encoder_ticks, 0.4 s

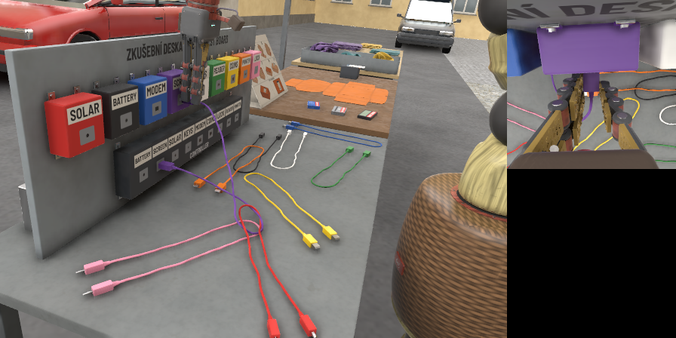R joints 6 23 16 71 -1 64 11, 716 -71 225, 8 -3 -100, -28 -96 0, 20. Torso joints 107. Base. Camera 539 814 435, 3 -92 -39, -99 -7 8
2112,2315,2228,2861,2036,2781,2177,20,107,0,0,2048

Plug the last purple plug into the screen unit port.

2115,2337,2220,2837,2036,2783,2173,10,107,0,0,2048
